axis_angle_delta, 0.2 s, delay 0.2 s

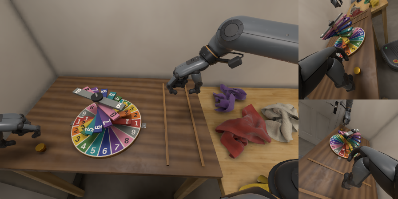R 442 -214 191, -14 2 -99, 36 93 -3, 24, tips 17 19 107, 26 74 109, 6 44 75, -13 41 66. L 436 359 92, -1 1 -100, -34 94 1, 29, tips 17 -15 108, 27 -78 109, 6 -43 75, -13 -40 67. Base. Camera 128 -17 524, 67 -15 -72, -22 -98 0

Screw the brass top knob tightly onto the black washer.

right position: 0.0 0.0 0.0; gripper: 2.4; thumb: 0.1 0.0 0.0; index: 0.1 0.0 0.0; middle: 0.0 0.0 -0.1; ring: 0.0 0.0 0.0
left position: -0.3 0.5 -2.2; rotation: 0.15 -0.23 -0.96 1.5; gripper: 2.9; thumb: 0.0 0.0 0.0; index: 0.0 0.0 0.0; middle: 0.0 0.0 0.0; ring: 0.0 0.0 0.0
base: 0.0 0.0 0.0
